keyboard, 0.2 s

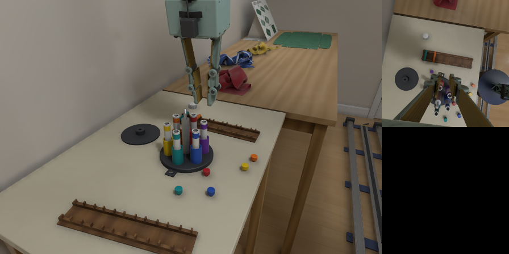R 31 261 618, 7 99 13, 90 -1 -44, 26. Camera 407, -1 50 86, 100 2 0

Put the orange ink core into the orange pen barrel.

> f4 w15 k7 e3 j3
